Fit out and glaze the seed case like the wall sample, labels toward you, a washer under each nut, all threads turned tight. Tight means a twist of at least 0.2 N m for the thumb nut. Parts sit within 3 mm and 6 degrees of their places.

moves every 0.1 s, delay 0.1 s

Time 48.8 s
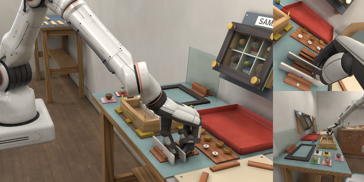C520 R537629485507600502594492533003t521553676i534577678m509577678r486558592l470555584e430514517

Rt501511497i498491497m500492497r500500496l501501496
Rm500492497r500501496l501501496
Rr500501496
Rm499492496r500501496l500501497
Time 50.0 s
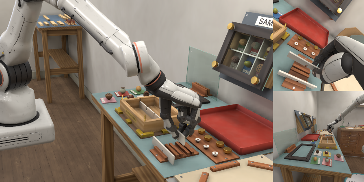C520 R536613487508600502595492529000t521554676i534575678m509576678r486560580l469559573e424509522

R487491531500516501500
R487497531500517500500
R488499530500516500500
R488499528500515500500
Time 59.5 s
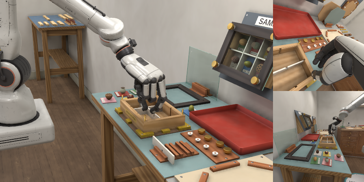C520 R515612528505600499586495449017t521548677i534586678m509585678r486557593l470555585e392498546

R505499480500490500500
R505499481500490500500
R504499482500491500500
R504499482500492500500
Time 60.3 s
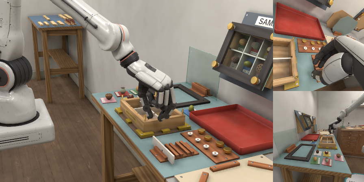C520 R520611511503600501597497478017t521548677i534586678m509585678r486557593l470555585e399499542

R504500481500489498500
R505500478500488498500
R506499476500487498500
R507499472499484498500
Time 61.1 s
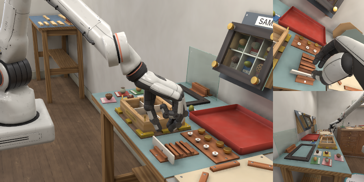C520 R526611489507600502598492518017t521548677i534586678m509585678r486557593l470555584e414504528

R503516485500492500500
R502519492500496500500
R500520497499498500500
R499522500
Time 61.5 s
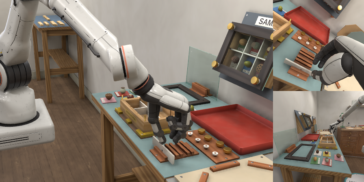C520 R528618481507600503594493533017t521548677i534586678m509585678r486557593l470555584e422509520

R499521501
R499518501
R499513501
R499506501
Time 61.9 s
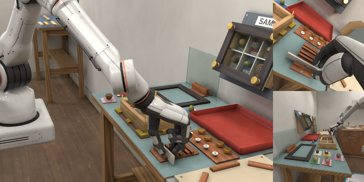C520 R528627481507600502594493533017t521548677i534586678m509585678r486557593l470555584e425511517

R499501501
hold
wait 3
R499499502
hold
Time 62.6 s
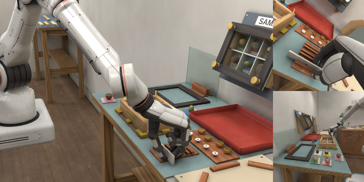C520 R528629481507600502594493533017t521548677i534586678m509585678r486557593l470555584e426512517

hold
hold
Rt500505500i500496500m500497500
Rt500506500i500495500m500495500
Rt500506500
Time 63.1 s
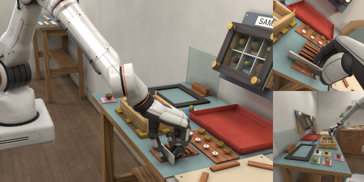C520 R528629481507600502594493533016t521548677i534585678m509585678r486557593l470555584e425512517

Rt500499499i500495500m500495500
Ri500495500m500495500
Ri500495500m500495500
Rt500501500i499499500m500500499
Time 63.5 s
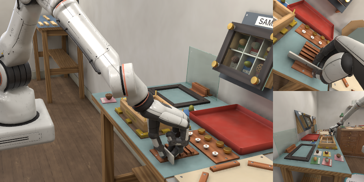C520 R528629481507600502594493533007t521551676i534579678m509579678r486557593l470555584e425512517

Rt501508498i499497498m500498498r500500499l500501499
Rt501513497i498495498m499496497r500500496l501500496
Rt502514496i498493497m499494497l501501496
Rt501511497r500500496l501501496
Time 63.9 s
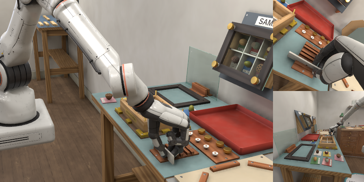C520 R528629481507600502594493533002t522555675i534578678m509578677r486557592l470556583e425512517

Rm500493497r500500496l501501496
Ri499492497r500500496
R499499500r500501496l500501497
Rr500501496l500501497
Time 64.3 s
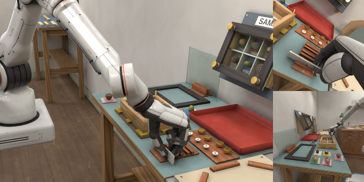C520 R528629481507600502594493533001t521556675i533578678m509578677r486557587l471557578e425512517

R498496500
R498488500r499501496l500501497
R499477501
R499465501500501500500
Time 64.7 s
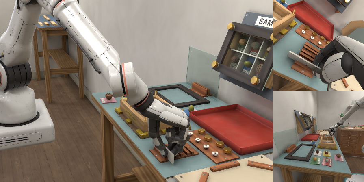C520 R528627481507600502594493533000t522556675i534577677m509578677r486558583l470558575e425511517

R498461505501503500500t501511496m499493497r500502498l500501498
R497466514500509500500
R495477522500514500500
R493489526500516500500
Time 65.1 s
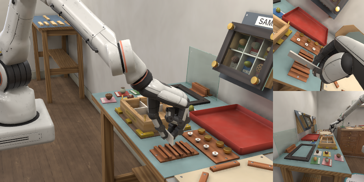C520 R527612484507600502596492526000t522555675i534577677m509577677r486560580l469559572e417506524

R493497527500517500500
R493500527500517501500
R493499526499517501500
R494498523499515500500
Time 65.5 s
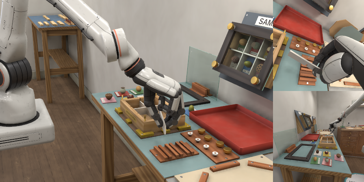C520 R524610495507600501600493501000t522555675i534577677m508577677r486560579l469559572e408501535

R495499520500513500500
R496500518500512500500
R496499515500510500500
R496499514500509500500
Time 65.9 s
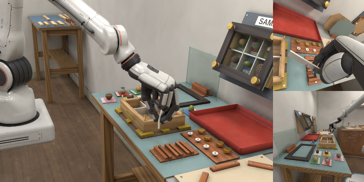C520 R522610504507600498598493480000t522555675i534576677m508577677r486560579l469559572e400499541

R497499513500508501500
R497500513500508501500
R497500513500509500500
R496499514500509500500
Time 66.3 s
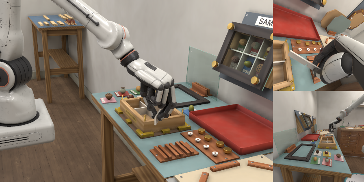C520 R521610510507600498594493467000t522555675i534576677m508577677r486560579l469559572e397499543

R497499514500509500500
R496500516500511500500
R495500520500515500500
R495499524500517500500
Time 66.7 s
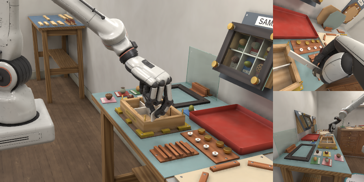C520 R519610516506600497588493453000t522555675i534576677m508577677r486560579l469559572e395499545

R495499525500517500500
R494499525500517501500
R494500526500517501500
R494500526500518501500
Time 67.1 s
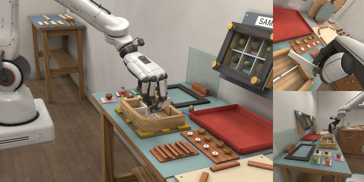C520 R517609527506600495573492432000t522555675i534576677m508577677r486560579l469559572e395499546

R494500526501518501500
R494501526501517501500
R494501526501517501500
R494502524501516502500
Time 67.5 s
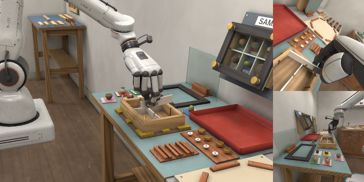C520 R515609538505600494552492415000t522555675i534576677m508577677r486560579l469559572e401499548

R494506520501513502500
R496511514501509501500
R498514506501504501500
R499513501
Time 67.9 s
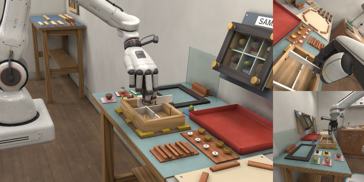C520 R513612547504600493534492406000t522555675i534576677m508577677r486560579l469559572e408501552

hold
R499501499t500511496i498494498r499501500
R499499499500500500500
hold
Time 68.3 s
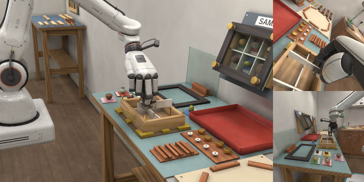C520 R513615547503600494534493406000t521555675i534576677m508577677r486560579l469559572e411501553

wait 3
R499500499
hold
hold
R500499499
hold
hold
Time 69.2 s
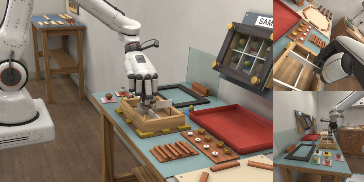C520 R513615547503600494533493406000t521555675i533576678m508577677r485561579l469559572e411501553

R500500499500499501500
R501500498500497502500
R501501498500497502500
R500502499500497501500
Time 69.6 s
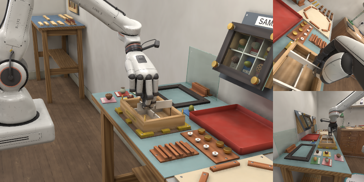C520 R513616547501600494536494407000t521555675i533576678m508577677r485561579l469559572e411501553

R500503500
R500503500
R500503500500500499500
R500503500
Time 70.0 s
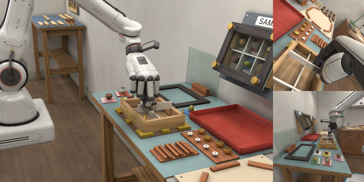C520 R513617547500600494538494408000t521555675i533576678m508577677r485561579l469559572e412502553

R499503500501500498500
R499503499501500498500
R499501499
hold
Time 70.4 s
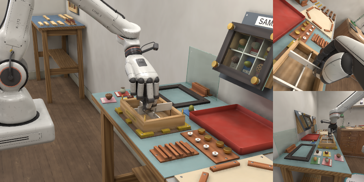C520 R513619547503600494538494408000t521555675i533576678m508577677r485561579l469559572e411502553

hold
R498504500499500498500
R497508500499500497500
R498510500
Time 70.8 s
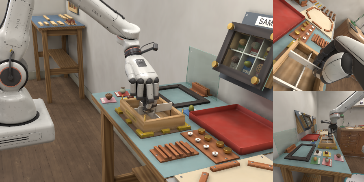C520 R513619547504600494538493408000t521555675i533576678m508577677r485561579l469559572e411502553

R499510499
R499512499
R499512500
R500510500t499511497i499495498
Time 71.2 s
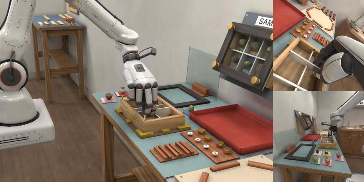C520 R513624547505600493538492408000t521555675i533576678m508577677r485561579l469559572e413502554

R500508499
R499505499
hold
hold
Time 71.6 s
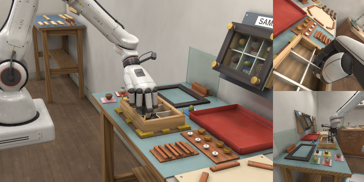C520 R513628547505600493538492408000t520555676i533576677m508577677r485561579l469559572e416503554

Rt500509497i499496499m500495498
Rt500503499i500499499m500498499
Rt500499500i500501500m500501500
Rt500499500i500501500m500501500
Rt500498500i500502500m500502500
Rt500498500i500503500m500502500
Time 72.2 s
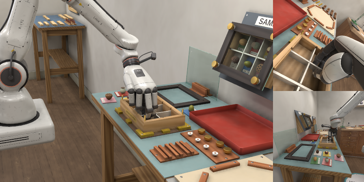C520 R513628547505600493538492408004t520553676i533578678m509578677r485561579l469559572e416503554

Rt500495500i500506500m500506500r500499502l500499502
Rt501495500i500506500r501496505
Rt501497501m500505501r500497508l500499506
Rr500499506l501497509
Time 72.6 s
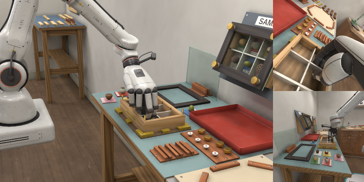C520 R513628547505600493538492408014t521548676i533584677m509584677r486558583l468558574e416503554

Rt500499501i500501501r500500504
Rr500500503l501500504
R500498500r500500503l501500503
R500493500r500500503
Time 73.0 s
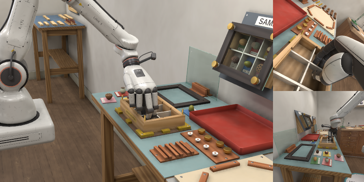C520 R513628547505600493538492408017t521547677i533586678m509585678r486557589l469556582e416503554

R500486500r500500503
R499478499r500500503
R499472499
R499470500
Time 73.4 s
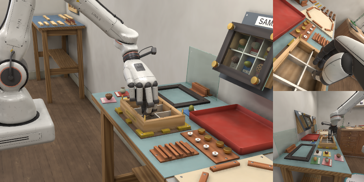C520 R513621547506600493538492408017t521547677i533586678m509585678r486557593l470556584e412502553

R499473500
R500479499499500500500
R500486499
R500494500
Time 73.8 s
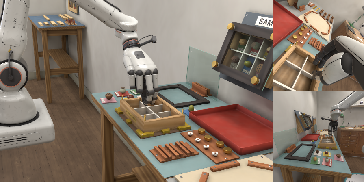C520 R513611547506600493538491408017t521547677i533586678m509585678r486557593l470556584e406500552

R500498500
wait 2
Rt500498500i500503500m500500499
Rt500485503i500519504m499491492
Rt500463503i496540503m499475465
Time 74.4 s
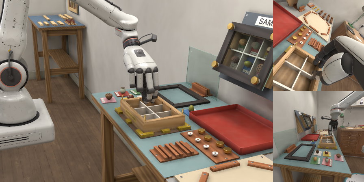C520 R513610547505600493538491408018t521547677i533586678m509585678r486557593l470556584e406500551

Rt501449500i492548500m500476443
Rt501455496i492542494m501489443
Rt501471495i492525494m501499467
hold
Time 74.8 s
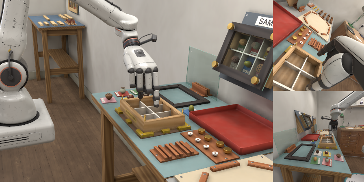C520 R513610547505600493538491408080t521498679i526638680m508559621r486557593l470556584e406500551

Rm500501494
hold
hold
R499499508500498500500t499505501i499494501
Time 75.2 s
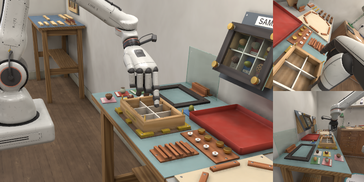C520 R513610547505600493538491408099t522485675i522648677m508562606r486557593l470556584e406500551

R500500518501495501500t499510501i499488501
R500500530501491501500t500513501i500487501
R501500540501488501500t500513500i500491499
R501500547501486501500t500511500i500492499
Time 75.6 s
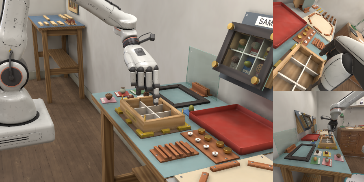C520 R513610554505600494544492411083t521495677i521635679m508562605r486557593l470556584e406500552

R501501549502485502500t500512500i500489500
R500502549502485502500t500513500i500487500
R501501549502485501500t500512500i500487500
R501500549502485501500t500510500i500488500
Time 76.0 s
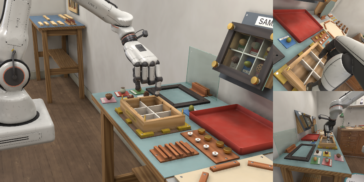C520 R514610576504600495563494423061t521510677i521622678m508562605r486557593l470556584e407501556

R501501550503485502500t500510500i500488500
R501501549503485502500t500509500i500488500
R501500549502485502500t500509500i500488500
R500500546502486502500t500509500i500488500
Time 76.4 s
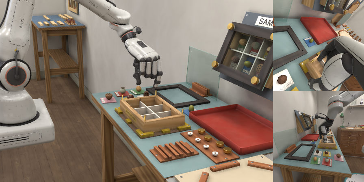C520 R515611598502600498579497439041t521523677i521607678m508562605r486557593l470556584e409502561

R501500539503487501500t500510500i500495500
R501500529503490500500t500510500i500495500
R500500518502494500500t500503499i500495499
R500500508t500501500i500498500
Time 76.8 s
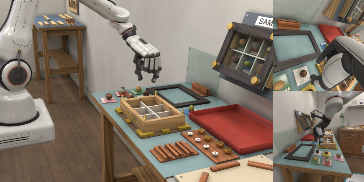C520 R515611616501600499589499454025t521534677i522598678m508562605r486557593l470556584e412504566

hold
Rt500506499i500495499m500500499r500500499l500500499
Rt500501500i499499500m500500501r500500501l500500501
Rt500503499i500497499m501500500r500499500l501500500
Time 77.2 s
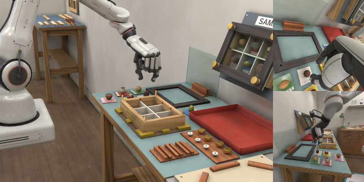C520 R515611618500600500590500456022t521536676i522595678m508562605r486557593l470556584e412504566

Rt500506499i500493499m500500497r500500497l501500498
Rt500501500i500499500m500501500r499500500l501500500
R499499498t500505499i500495499m500500499r500501498l500500499
Rt500497501i499505501m500500503r500500502l500500502
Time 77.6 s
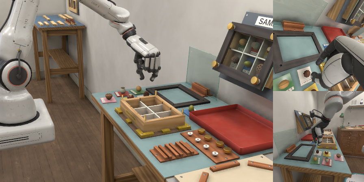C520 R515611618501600500590500456014t521541676i522591677m509562603r486557592l470556583e412504566

Rt500497501
Ri499505501
Ri500502500m499500500
R499503499
R499510499
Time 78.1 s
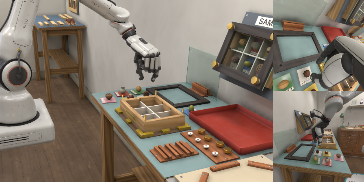C520 R515611618501600500590500456019t521538677i522594678m509562606r486557594l470556585e412504566

R499517499
R499520500i500501500
R499521500
R499519499500499500500
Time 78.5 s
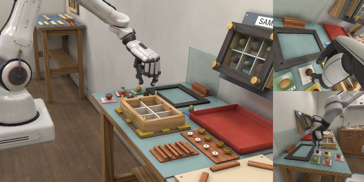C520 R515618618500600500590500456019t521538677i522595678m508562605r486557594l470556585e414505568

R499518499
R500517499
R500515499m499500500
R499513499
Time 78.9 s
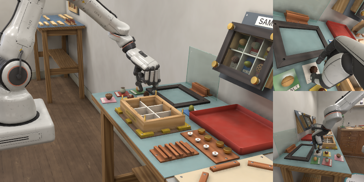C520 R515627618500600500590500457019t521538677i522595678m508562605r486557594l470556585e418507571

R499509499
Ri501500500
Rm499500500
hold
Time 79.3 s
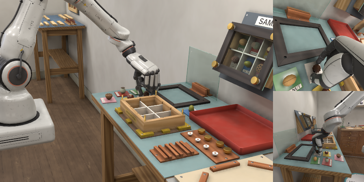C520 R515631618500600500590500457019t521538677i523595678m507562606r486557594l470556585e419508572

Rm499500500
Ri499501500m500499501
hold
Ri498501500
Rm500499501
hold
Ri499500500m500499502
Rm501499502
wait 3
Rt500505500i499496500m500503496
Rt500511500i500490500
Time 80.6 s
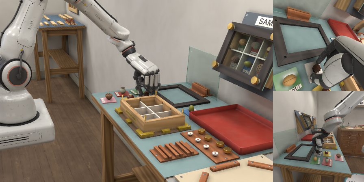C520 R515631618500600500590500457018t521538677i522595678m508559609r486557594l470556585e419508572

Rt500512500i500489500
Rt500500499i500498500
Rt500502498i500499498m500500499r500500499l500500499
Rt501506497i501495497m500500495r500500496l501500496
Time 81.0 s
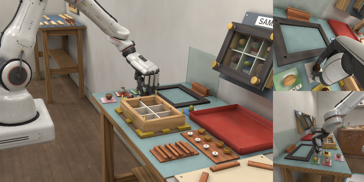C520 R515631619500600500590500457011t521543677i522589678m509562605r486557594l470556585e419508572

Rt501509498i501494498
Rt501508498m500500495r500500496l501501496
Ri501494499m500500496r500500496l501501496
Ri501493498m500500496r500500496
